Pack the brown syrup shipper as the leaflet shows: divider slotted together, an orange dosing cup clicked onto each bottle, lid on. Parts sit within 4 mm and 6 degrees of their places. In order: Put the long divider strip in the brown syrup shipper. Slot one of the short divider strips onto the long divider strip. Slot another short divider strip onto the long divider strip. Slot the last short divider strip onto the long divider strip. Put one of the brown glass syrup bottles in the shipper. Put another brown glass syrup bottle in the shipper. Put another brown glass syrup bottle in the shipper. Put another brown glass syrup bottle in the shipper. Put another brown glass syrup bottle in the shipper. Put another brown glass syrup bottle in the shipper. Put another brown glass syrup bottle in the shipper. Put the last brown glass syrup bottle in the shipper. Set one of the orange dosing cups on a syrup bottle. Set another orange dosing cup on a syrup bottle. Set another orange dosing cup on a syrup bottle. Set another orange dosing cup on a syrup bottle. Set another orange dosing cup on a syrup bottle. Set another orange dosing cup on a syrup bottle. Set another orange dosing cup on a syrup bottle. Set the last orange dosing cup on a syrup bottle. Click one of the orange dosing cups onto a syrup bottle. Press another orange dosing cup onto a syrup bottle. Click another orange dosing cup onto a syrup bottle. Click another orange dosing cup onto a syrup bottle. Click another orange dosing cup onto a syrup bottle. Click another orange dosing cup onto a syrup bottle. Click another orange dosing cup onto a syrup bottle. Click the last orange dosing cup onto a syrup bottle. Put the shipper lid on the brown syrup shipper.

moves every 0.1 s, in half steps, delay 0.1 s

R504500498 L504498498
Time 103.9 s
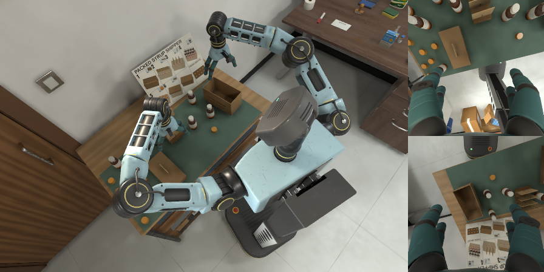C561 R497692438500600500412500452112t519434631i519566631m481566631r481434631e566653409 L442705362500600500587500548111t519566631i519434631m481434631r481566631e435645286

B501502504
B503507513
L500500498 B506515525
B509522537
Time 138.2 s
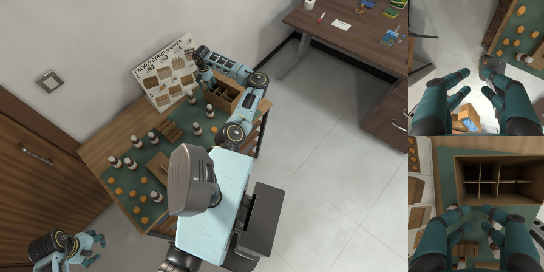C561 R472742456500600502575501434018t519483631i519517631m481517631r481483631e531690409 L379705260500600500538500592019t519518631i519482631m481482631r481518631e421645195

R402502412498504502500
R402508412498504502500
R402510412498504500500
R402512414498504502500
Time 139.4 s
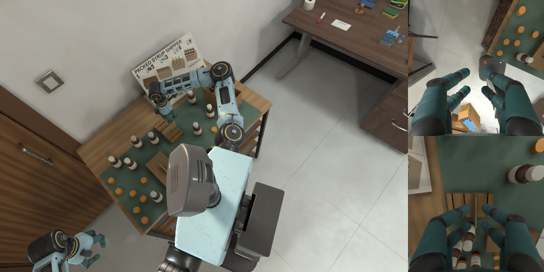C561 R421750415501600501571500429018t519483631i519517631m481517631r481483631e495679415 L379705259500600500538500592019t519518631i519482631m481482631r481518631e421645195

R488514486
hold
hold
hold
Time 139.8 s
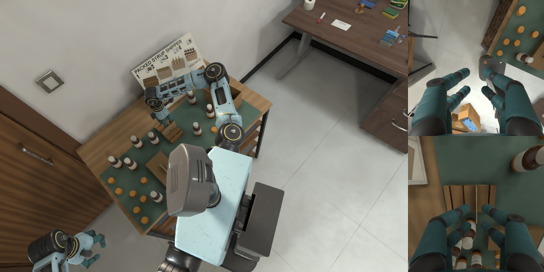C561 R419752412500600500570500429018t519483631i519517631m481517631r481483631e493680415 L380705259500600500538500592019t519518631i519482631m481482631r481518631e421645195

R504518498
R504538497
R504550497
R504550498t500504500i500495500m500494500r500504500
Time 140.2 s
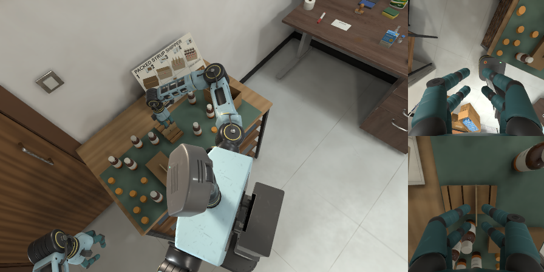C561 R419756412500600500570500429018t519483631i519517631m481517631r481483631e493680415 L379705259500600500538500592019t519518631i519482631m481482631r481518631e421645195

R502542498e488508499
R502530498t500504500r500504500e490504499
R502516498t500504500i500495500m500494500r500504500e494500499
Rt500504500i500495500m500494500r500504500e498500500
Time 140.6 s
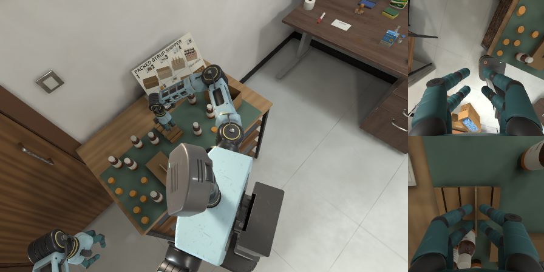C561 R419764412500600500570500429010t519487631i519513631m481512631r481487631e491682415 L379705259500600500538500592019t519518631i519482631m481482631r481518631e421645195

Rt500504500i500495500m500494500r500504500
Rt500504500i500495500m500495499r500504500
Rt500504500i500495500m500499499r500504500
Rt500501499i500497499m500496498r500502499
Rt500506497i500490495m500488495r500509496
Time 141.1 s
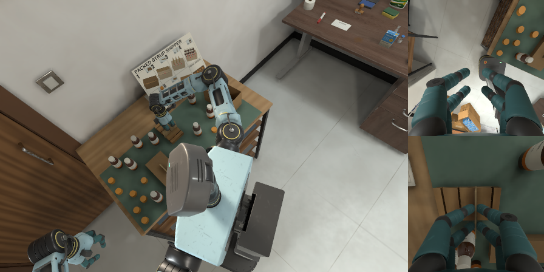C561 R419764412500600500570500429000t519492631i519508632m481508631r481491631e491682415 L379705259500600500538500592019t519518631i519482631m481482631r481518631e421644195

R502494500t500510495i500483491m500481491r500516492
R502476500t500512494i500482490m500480489r500518490
R504452500m500481490
R514426504500502500500m500482490
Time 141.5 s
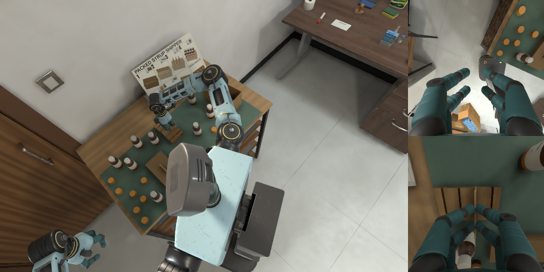C561 R419763412500600500570500429000t519492630i519506631m481505631r481491631e491682415 L379705259500600500538500592019t519518631i519482631m481482631r481518631e421644195

R529410510500504500500
R557408525500506500500
R582416538500508500500
R601432546500510500500
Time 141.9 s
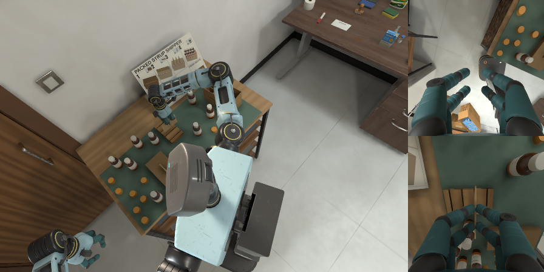C561 R423749414499600500569501427000t519492630i519506631m481505631r481492630e500680416 L379705259500600500538500592019t519518631i519482631m481482631r481518631e421644195

R613446552500510498500
R618460555498512498500
R620468555498512498500e596546471
R622476555500512496500e589552466
